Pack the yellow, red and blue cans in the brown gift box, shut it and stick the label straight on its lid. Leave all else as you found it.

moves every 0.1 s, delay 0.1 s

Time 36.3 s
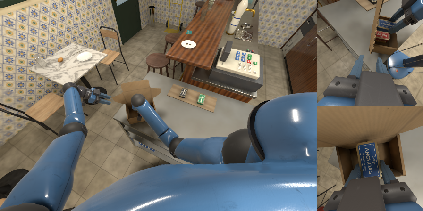C557 R469681363490592538597500525057e528648285 L415669371568571517525500403040e414619291 E483557

hold
R501499500
hold
hold
R500512499
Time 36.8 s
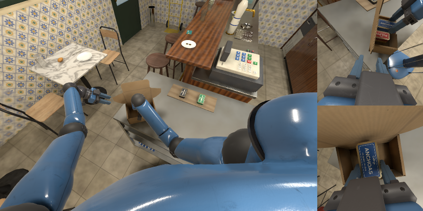C557 R469681363490592538597500525057e528648285 L415669371568571517525500403040e414619291 E483557

R500524499
R500528500
R500525500
R500518500
R500511499500500500515
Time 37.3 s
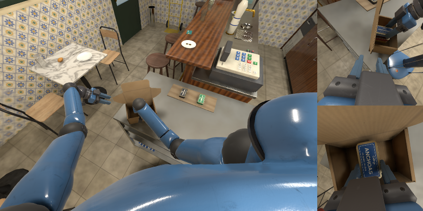C557 R469692363491592538597500525057e529648283 L415669371568571517525500403040e414619291 E483557

R500505499
R500502500
hold
hold
hold
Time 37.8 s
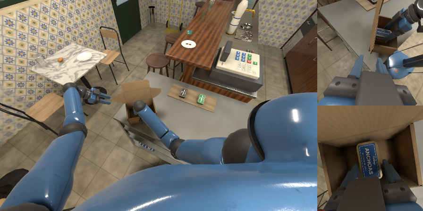C557 R469696364491592538597500525072e529649283 L415669371568571517525500403040e414619291 E483557

R502487496
R505473493
R514464496
R523461502500499501468
R527468508501493502500
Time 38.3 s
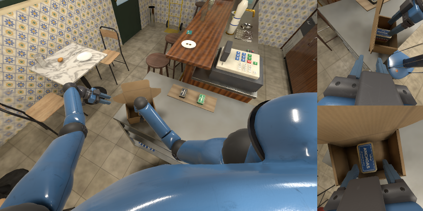C557 R474683362490592538597500525072e531649282 L415669371568571517525500403040e414619291 E483557

R529479514502486503500
R532486518502483503500
R535488521503482504500
R538488523503482504500
R540488524502483504500
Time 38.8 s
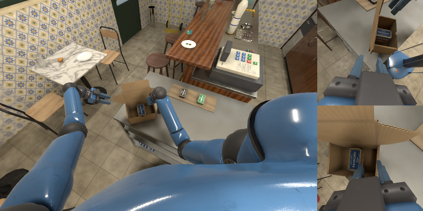C557 R491673371473589536586505552040e539650283 L415669371568571517525500403040e414619291 E483557

R540487524502483504500
R539488523503483504500
R533490520503481504500
R525492517504478505500
R518495514504477505500
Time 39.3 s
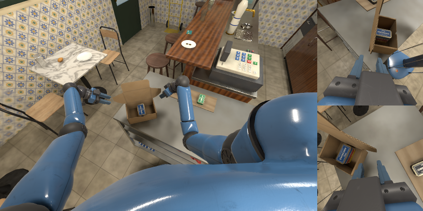C557 R511667384454585527562508578040e546648293 L415669371568571517525500403040e413619291 E483557

R512497512503477505500
R508498512503477505500
R505500512504477505500
R501502511504477505500
R498503510503476505500
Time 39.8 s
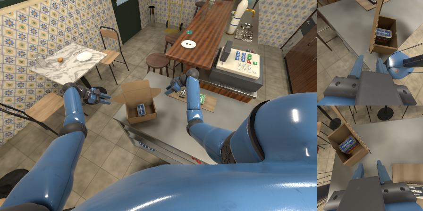C557 R516666391437578508520506598040e551641307 L415669371568571517525500403040e414619291 E483557

R495504510503477505500
R493505509504478505500
R493505506503481505500
R495503503502485504500
R497501501502492502500
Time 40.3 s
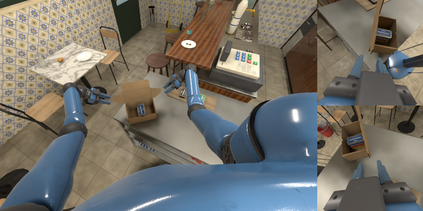C557 R513669395431571485479501598040e552629323 L415669371568571517525500403040e414619291 E483557

hold
hold
hold
R491499497 L509499502
R481499495 L519499504
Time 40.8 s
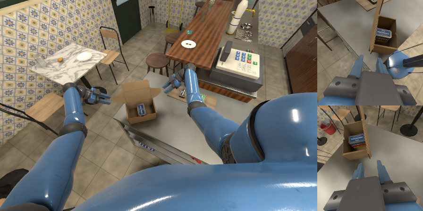C557 R512669395431571483475500597040e552627326 L416668371568571517525500403040e413619291 E483557

R473499493 L528499506
R469497492500500500466 L532497507500500500466
R472497492 L529497506
R479498494 L522497505
R489498497 L512499502
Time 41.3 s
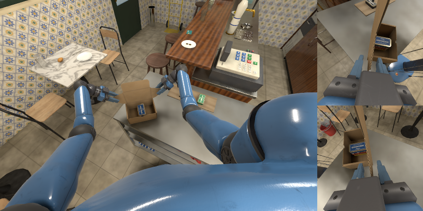C557 R498668391432571482475500597040e546630322 L431668374568571517525500403040e421623291 E483557

R496499499
hold
L500499500
R501500499500500500497
hold
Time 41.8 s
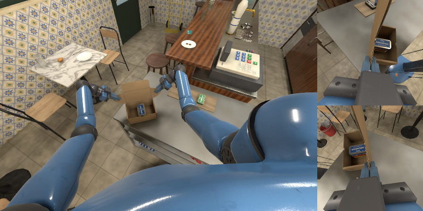C557 R496668391431571483475500597007e545630322 L432668375568571517525500403007e423624290 E483557

L500499500500500500497
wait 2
R501500498500505500500 L500499498500494500500
R501500496500512500500 L501499496500487500500
R501500494500517500500 L502500494500482500500
R501500492500521500500 L503500493500479500500
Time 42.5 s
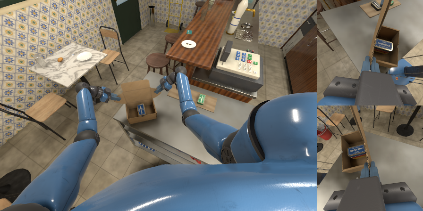C557 R496667390430571491487500599007e545634317 L433667374565571526537500407006e424628286 E483557

R500500492500523500500 L504500493499477500500
R499500493500525500500 L505500493499475500500
R498500493500525500500 L505500494500475500500
R497500493500525500500 L505500495500475500500
R497500493499525500500 L506500496499475500500
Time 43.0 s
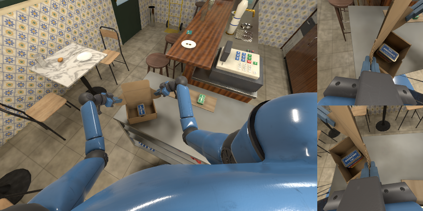C557 R496667386433571523532500595007e546646298 L435667371547571553574500433006e433643268 E483557

R497500493499525500500 L507500496499476500500
R496501494500525500500 L507501497500476500500
R495501494500524500500 L507501497500475500500
R494501495500524500500 L508501498499475500500
R494501496500524500500 L508500499499476500500
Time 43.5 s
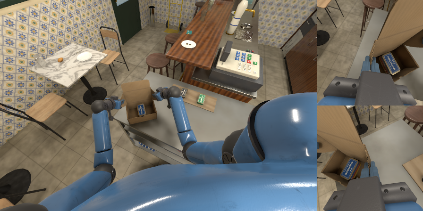C557 R494667383451571552573500569007e545652282 L438667369517571569597500476006e442650255 E483557

R494500497499523500500 L507500500500477500500
R494500497500522500500 L507501500500478500500
R495501496501521501500 L507501500502480500500
R495502495503519502500 L507502498504482500500
R497503494507514502500 L506503496507486501500
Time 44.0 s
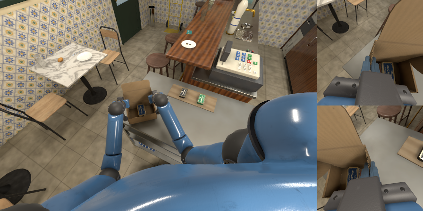C557 R491667380477569569595500531007e543653275 L442667368486569571598500519006e448651251 E483557

R499505493510509503500 L505505493510491501500
R501506491513504504500 L504506491513496502500
R503508490515501504500 L503508490515499504500
R503508490516499504500 L502509490517501504500
R503509491516499504500 L502509490516501504500
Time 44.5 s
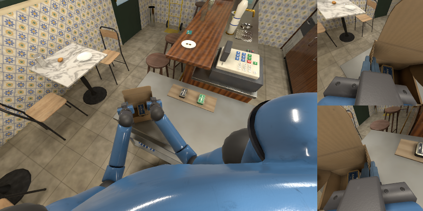C557 R491670376482549586598501520007e548654264 L444670364474548584595499530006e450653239 E483557

R502508492514499503500 L501509491514501504500
R502506494511499502500 L501508493511501503500
R501504497506499501500 L501505496506501501500
R500501499
hold
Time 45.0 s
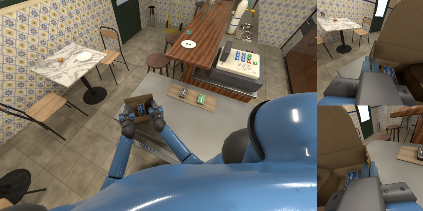C557 R492674373478529593597501522007e555654256 L445673361474529592596498528006e448654228 E483557

hold
R499500500499500500516
hold
hold
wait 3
R502494494
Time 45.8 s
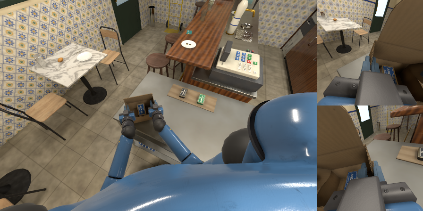C557 R492674373478529593597502522023e555654256 L445673361474529592596498528006e448654228 E483557

R504485486
R503477480500499498524
R500472478500497494500
R497474482499493489500
R495483489498488483500
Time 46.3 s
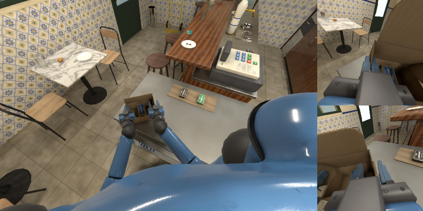C557 R492664365477531592597498525047e559653252 L445673361474529592596498528006e448654228 E483557

R494487492498486479500
R493486492498486478500
R493484491498486478500
R493483491498486478500
R493483491498485478500
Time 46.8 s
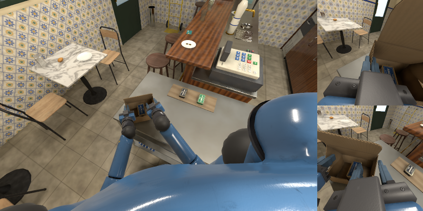C557 R489655359469544584581465548047e558654253 L445673361474529592596498528006e448654228 E483557

R493482491498485478500
R493484491498486478500
R494486492498486478500
R495487494498486478500
R495488496498486478500
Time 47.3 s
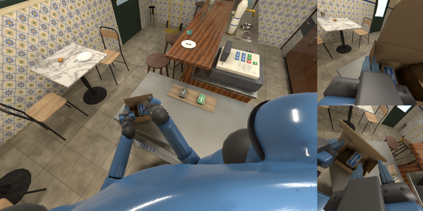C557 R486646354469560574543440567047e550654262 L445673361474529592596498528006e448654228 E483557

R492488500498486478500
R489486507498486478500
R488489512497486478500
R489496515497487479500
R491508516496490484460
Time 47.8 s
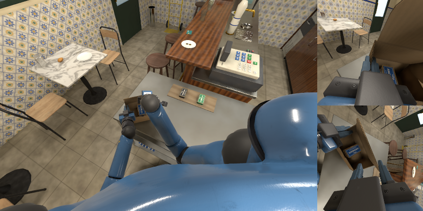C557 R481640356479574564496434575047e534651277 L445673361474529592596498528006e448654228 E483557

R494520514494495492460
R498520509495499498460
R500510504
R500502501499501500469
hold
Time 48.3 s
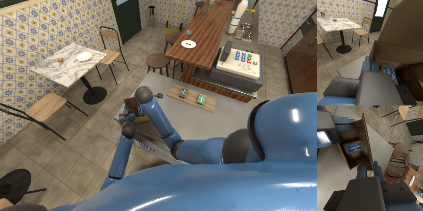C557 R478646362485581557479442579017e529649283 L445673361474529592596498528006e448654228 E483557

R500501500500500500500
hold
hold
L500501500499500500516
hold
hold
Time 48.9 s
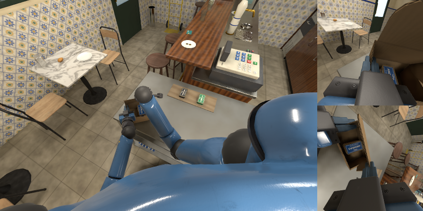C557 R478646362486581556479442579002e529649284 L445673361474528592596499528006e448654228 E483557

L500500501
L500499501
hold
R500502499503500501500 L502498494
R501504497508500502500 L505494483
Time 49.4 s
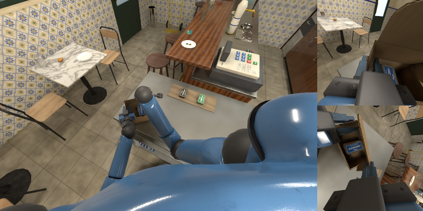C557 R478646362486581557479441578002e529649284 L445673361474529592596499528022e448654228 E483557

R501506496513500504500 L501491475498500499500
R502508495518500505500 L492489472493501497500
R502508495520500505500 L482491479488501496500
R501508496520500505500 L473494492483502495500
R501508498520500505500 L470496503480503493478
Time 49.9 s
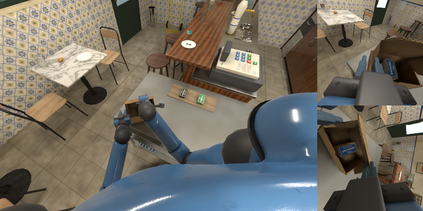C557 R479649359480560578485420558002e541653270 L441669349477543587596498527022e447654219 E483557

R501509498520500505500 L477496512480506492500
R502510497521500505500 L486496519482509490500
R502510497521500505500 L495497522485513489500
R501510498521500505500 L502497523487516488500
R500510499521500505500 L507497526488517486500
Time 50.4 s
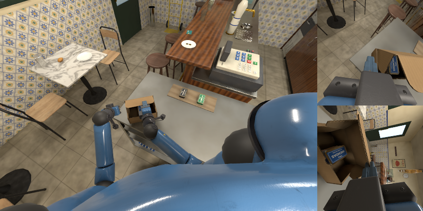C557 R479654357476523594494403522002e557654256 L432667357501571570598487511000e446653239 E483557

R500510499521500505500 L509497529489517486500
R500510500520500505500 L509497530489517487500
R500510501520500505500 L510497528489516487500
R499509502520500505500 L512497523488516487500
R499509502520500505500 L517497518488516488500
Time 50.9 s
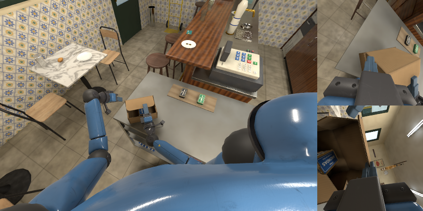C557 R479660357476481595505402482002e558654255 L437666372541578547591461486000e436643269 E483557

R499508503521500505500 L530499511487515489500
R499507504520500505500 L541503505486513490500
R499506503517500504500 L540504500487511492500
R500504502513500503500 L531502497490508495500
R500501501507500502500 L517501497495504497500
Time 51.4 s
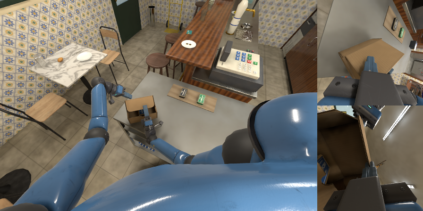C557 R479665358479447582513415449002e545654265 L454666376564576514577440476000e434629289 E483557

hold
R500499498
hold
hold
hold
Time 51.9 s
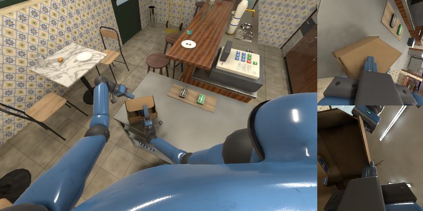C557 R479665359479445581514417446002e542653268 L457666376565575511575438476000e435627292 E483557

hold
L499501500
hold
hold
R499500500500500500510
R499502503498501500508 L502502500500501500500
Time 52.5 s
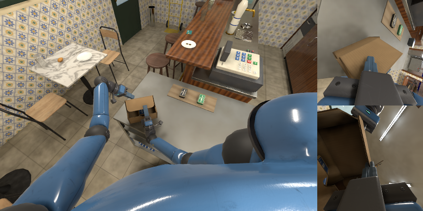C557 R479665359479445581514417446002e542653268 L457667376565575511575438476000e435626291 E483557

R500505507495501499515 L503503499
R500509508489501498500 L502502499
R500510507485500497515 L502502500
R500510506483500496500
R501510505481500495508
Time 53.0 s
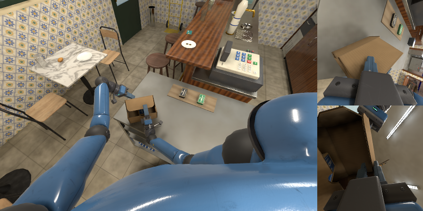C557 R478668361479458588510409459027e545654266 L458668376565575511575438476000e436626292 E483557

R500509503479500495500
R500508501478500495509
R500508500478500495500
R500507500478500495509 L500501499
R501507498478500495500 L500501499
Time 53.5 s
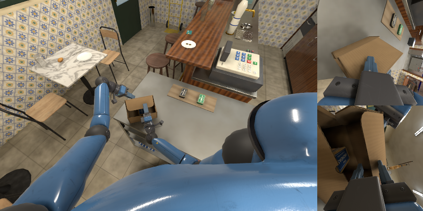C557 R478672363476496597501400496045e554654259 L458668377565575511575438476000e435626292 E483557

R501506496478501495508
R502507495477501494500 L501501498
R502506494475500494508 L501502497
R503507492475500494500 L501502496
R503508490477500494500 L502503495
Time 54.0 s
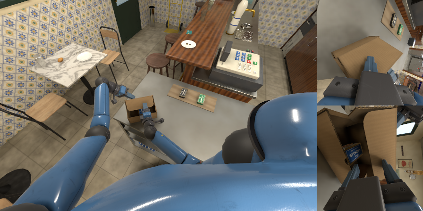C557 R479675360478539589491408538070e555654258 L458668376565575511575438476000e435627291 E483557

R503509490479500494500 L502504494
R503509490482501495500 L502504493
R502512491487501496500 L502505492
R502515493492500498500 L503506491
R502518494 L503508491
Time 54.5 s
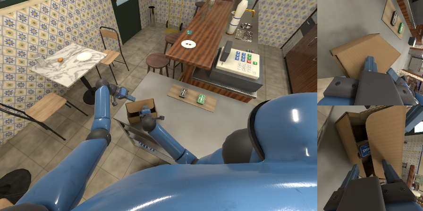C557 R480679354482568571484427566070e550654261 L459670373565575511575438476000e436630288 E483557

R502519495 L503509491
R502517496 L503508493
R502516497 L503508493
R502516497 L503508493
R502514496 L503508494
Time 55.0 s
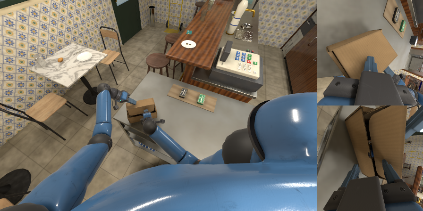C557 R481687350482570569483429568070e553654259 L460674369565575511575438476000e437634284 E483557

R503509493 L502507495
R503502490500501499474 L502505496
R507496487 L502507495
R512494485 L503510494
R518493488 L503512495
